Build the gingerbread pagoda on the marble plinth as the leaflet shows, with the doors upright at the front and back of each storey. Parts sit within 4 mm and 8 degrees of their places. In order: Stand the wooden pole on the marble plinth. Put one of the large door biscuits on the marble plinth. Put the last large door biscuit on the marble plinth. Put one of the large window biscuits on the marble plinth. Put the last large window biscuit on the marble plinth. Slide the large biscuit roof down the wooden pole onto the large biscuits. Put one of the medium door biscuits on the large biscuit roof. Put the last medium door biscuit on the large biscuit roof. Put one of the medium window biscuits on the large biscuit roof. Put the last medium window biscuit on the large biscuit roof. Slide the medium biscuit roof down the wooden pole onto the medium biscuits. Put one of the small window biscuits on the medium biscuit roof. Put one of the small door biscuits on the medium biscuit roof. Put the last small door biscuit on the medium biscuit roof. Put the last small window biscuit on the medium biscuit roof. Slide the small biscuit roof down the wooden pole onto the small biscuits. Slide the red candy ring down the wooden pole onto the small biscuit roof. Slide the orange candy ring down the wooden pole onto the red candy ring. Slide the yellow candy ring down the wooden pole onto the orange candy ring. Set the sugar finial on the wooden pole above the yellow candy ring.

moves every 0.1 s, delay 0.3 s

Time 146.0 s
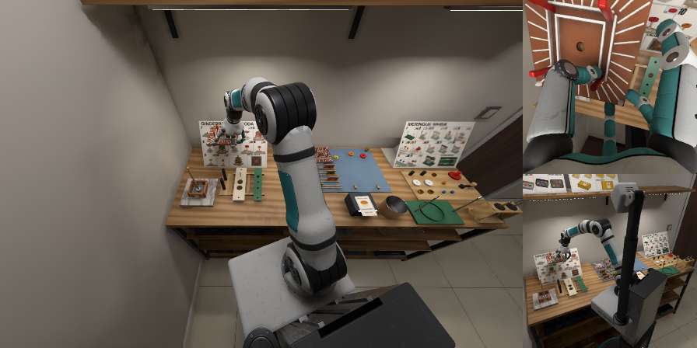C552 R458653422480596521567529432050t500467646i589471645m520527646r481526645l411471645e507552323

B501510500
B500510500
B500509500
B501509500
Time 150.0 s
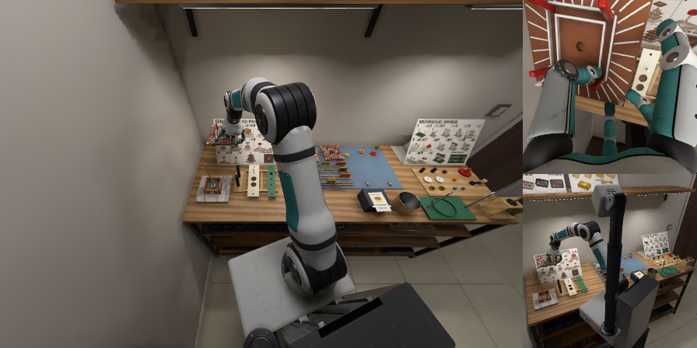C552 R458653422480596521567529432050t500467646i589471645m520527646r481526645l411471645e507552323

B500505500
B501505500
B501505500
B500504500
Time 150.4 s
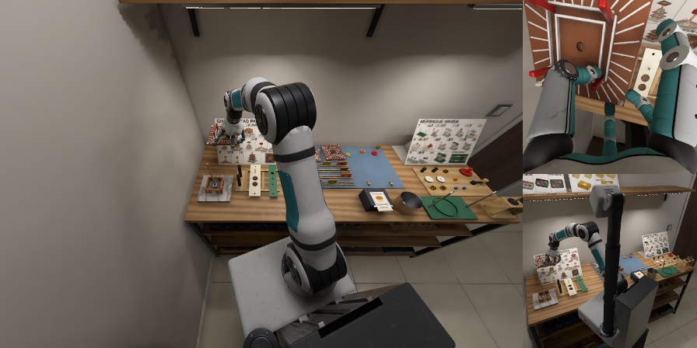C552 R458653422480596521567528431050t500467646i589471645m520527646r481526645l411471645e508552323

B500504500
B500503500
B500503500
B500503500
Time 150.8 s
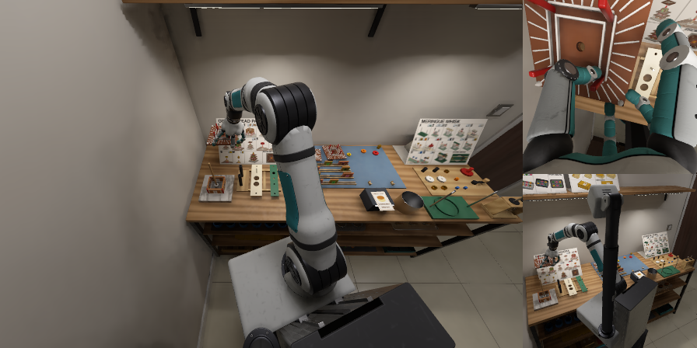C552 R458653422480596521567528431050t500467646i589471645m520527646r481526645l411471645e508552323

B501503499
B501503500
hold
B500502500
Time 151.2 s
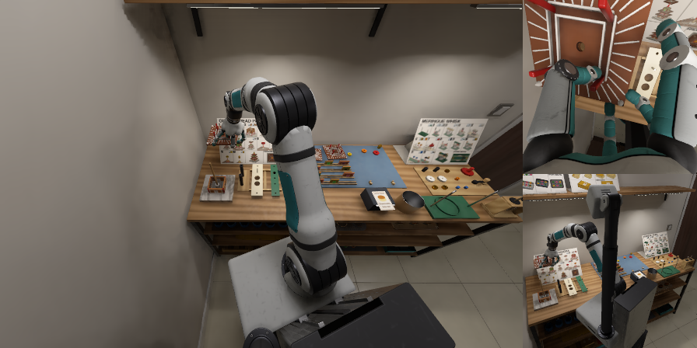C552 R458653422480596521567529432050t500467646i589471645m520527646r481526645l411471645e508552323

hold
hold
hold
B500502500
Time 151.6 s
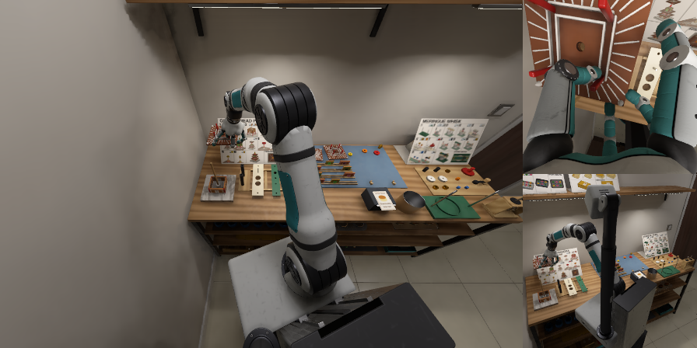C552 R458653422480596521567529432050t500467646i589471645m520527646r481526645l411471645e508552323

B500509500
B501518500
B502521500
B501514500
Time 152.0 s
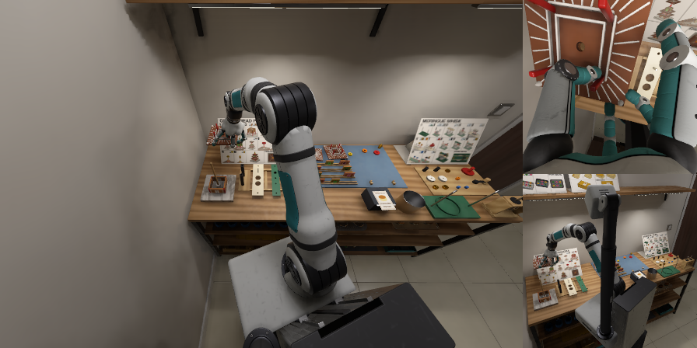C552 R458653422480596521567529432050t500467646i589471645m520527646r481526645l411471645e507552323

Rt501524488m486484491
hold
hold
hold
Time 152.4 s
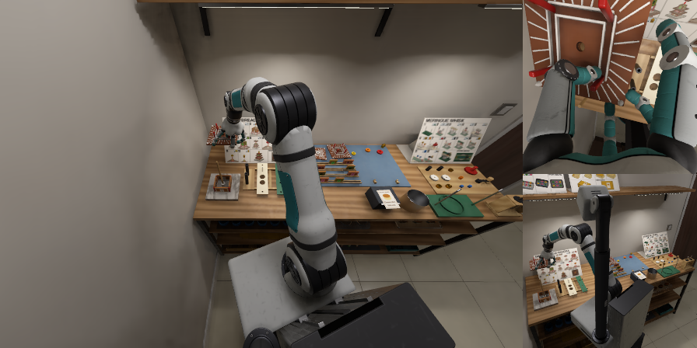C552 R458653422481596521567528432050t500467646i589471645m520527646r481526645l411471645e509552323

hold
hold
hold
hold
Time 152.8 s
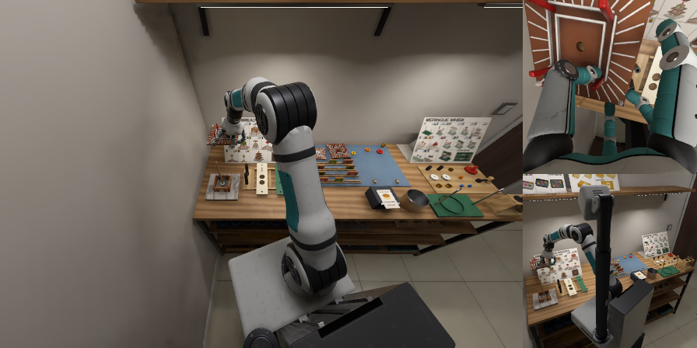C552 R458653422480596521567529432050t500467646i589471645m519527646r481526645l411471645e507552323

R503487499
R503474498
R504466498
R505470498
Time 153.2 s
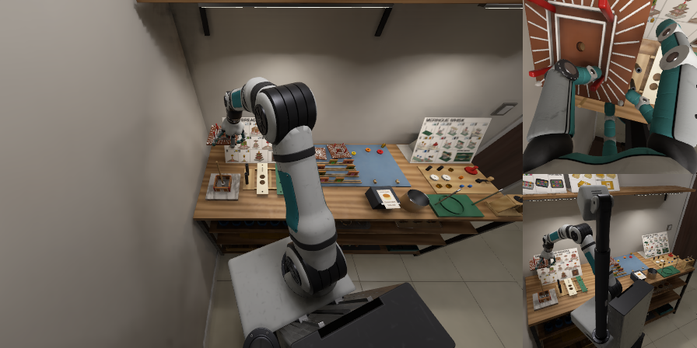C552 R458653422480596520567528432050t500467646i589471645m519527646r481526645l411471645e508552322

R503499500
R501530501
R499541501
R499531501
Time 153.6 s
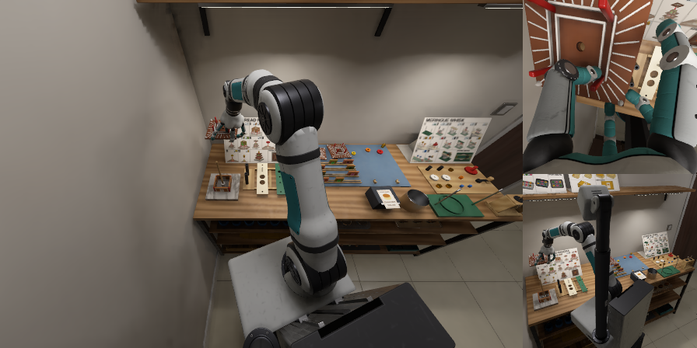C552 R459641422480596521567529432050t500467646i589471645m519527646r481526646l411471645e509549320

R501516499
hold
R502498499
hold
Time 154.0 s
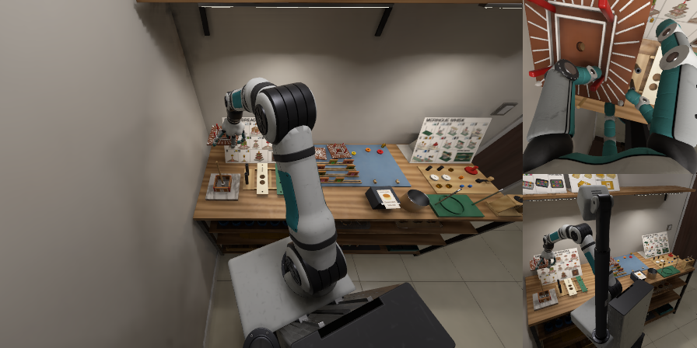C553 R458656422480596520567528431050t500467646i589471645m519527646r481526645l411471645e508553324

R501499498
R499500486
R496502473
R495503462
